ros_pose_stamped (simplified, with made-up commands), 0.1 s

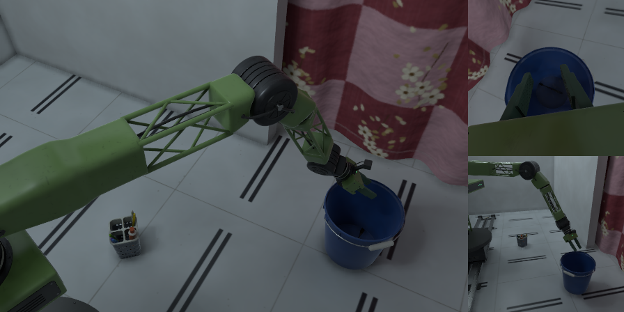R 1123 -281 378, 55 -51 -67, -63 -77 7, 51. Base. Camera 139 -670 1615, 45 49 -74, 73 -68 0
pose: {position: {x: 1.1234, y: -0.2808, z: 0.3776}, orientation: {x: 0.864, y: -0.294, z: 0.373, w: 0.166}}
gripper: {position: 0.0508}
base: {forward: 0.0000, left: 0.0000, turn_left: 0.000}

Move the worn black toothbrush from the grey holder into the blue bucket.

finished: true
